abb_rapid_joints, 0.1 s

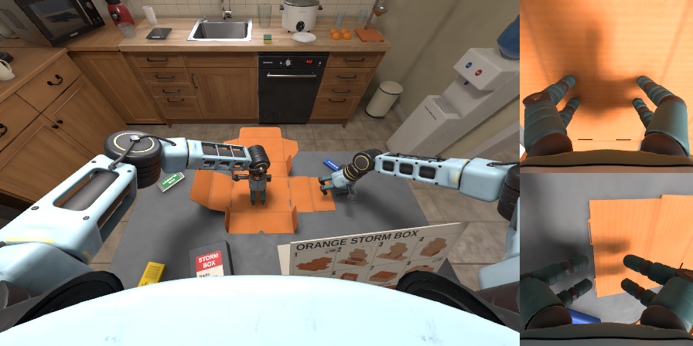R joints 78 57 -118 88 99 -45 -66, 445 -287 15, 1 24 -97, -1 97 24, 39, tips 19 -28 112, 19 27 112, -19 27 112, -19 -27 112. L joints 75 9 -113 75 -99 62 72, 443 7 16, 0 0 -100, 100 1 0, 82, tips 19 49 131, 19 -49 131, -19 -49 131, -19 49 131. Torso joints 836. Base. Head 0 57. Camera 119 -1 663, 54 0 -84, 0 -100 0
T_ROB_R: MoveAbsJ [78.4,57.2,-118.0,88.3,99.3,-45.1,-66.0], vmax, fine, tool0;
T_ROB_R: g_MoveTo 38.9;
T_ROB_R: Set_thumb [18.6,-27.8,112.0];
T_ROB_R: Set_index [18.6,27.3,111.7];
T_ROB_R: Set_middle [-18.6,27.3,111.9];
T_ROB_R: Set_ring [-18.6,-27.2,111.5];
T_ROB_L: MoveAbsJ [74.9,8.7,-113.0,74.8,-99.2,62.2,72.0], vmax, fine, tool0;
T_ROB_L: g_MoveTo 81.7;
T_ROB_L: Set_thumb [18.6,48.8,131.1];
T_ROB_L: Set_index [18.6,-49.2,130.9];
T_ROB_L: Set_middle [-18.6,-48.8,130.9];
T_ROB_L: Set_ring [-18.6,48.6,131.1];
Set_torso [835.9];
Set_base [0.0,0.0,0.0];
Set_head [0.0,57.3];

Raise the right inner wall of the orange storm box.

T_ROB_R: MoveAbsJ [77.7,56.5,-117.8,87.2,99.7,-44.8,-66.5], vmax, fine, tool0;
T_ROB_R: g_MoveTo 38.7;
T_ROB_R: Set_thumb [18.6,-27.9,112.0];
T_ROB_R: Set_index [18.6,27.6,111.8];
T_ROB_R: Set_middle [-18.6,27.0,112.2];
T_ROB_R: Set_ring [-18.6,-27.4,111.6];
T_ROB_L: MoveAbsJ [73.5,8.0,-113.5,72.9,-99.6,61.1,71.5], vmax, fine, tool0;
T_ROB_L: g_MoveTo 80.2;
T_ROB_L: Set_thumb [18.6,48.8,131.6];
T_ROB_L: Set_index [18.6,-47.9,131.2];
T_ROB_L: Set_middle [-18.6,-48.1,131.3];
T_ROB_L: Set_ring [-18.6,48.7,130.8];
Set_torso [834.7];
Set_base [0.0,0.1,0.0];
